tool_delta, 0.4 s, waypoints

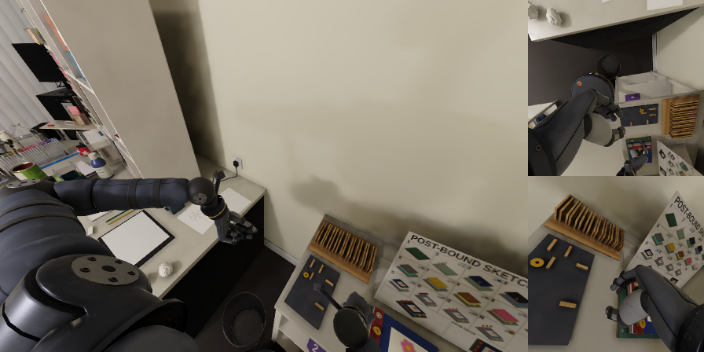R 275 726 164, 0 100 0, 80 0 60, 31, tips 14 24 124, 24 70 125, 6 70 125, -10 40 66, -21 39 59. L -42 504 324, 87 49 -10, 48 -87 -6, 17, tips 15 -31 125, 24 -62 126, 6 -63 125, -10 -40 66, -21 -39 60. Base. Camera 809, 0 64 77, 100 0 0

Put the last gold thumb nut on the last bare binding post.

R611503500500501425501t500500500i500500500m500500500r500500500l500500500 L500500500500500500499t501499499i500500500m500500500r500500500l500500500 B500500500
